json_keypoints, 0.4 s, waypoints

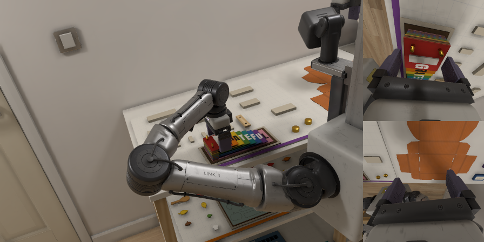R 402 -372 273, 0 0 -100, 0 -100 0, 94. L 348 255 63, 0 0 -100, 98 -21 0, 92. Base. Camera -381 684 684, 78 -33 -53, -48 -86 -16
{"right": {"points": [402.2, -372.1, 392.8, 402.1, -315.2, 272.8, 402.1, -429.2, 272.8]}, "left": {"points": [348.5, 254.8, 183.2, 403.3, 242.9, 63.2, 293.5, 266.2, 63.2]}, "base": [0.0, 0.0, 0.000]}

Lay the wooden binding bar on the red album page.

{"left": {"points": [349.4, 254.0, 193.4, 405.0, 242.0, 73.4, 293.4, 265.6, 73.5]}, "base": [0.0, 0.1, 0.000]}
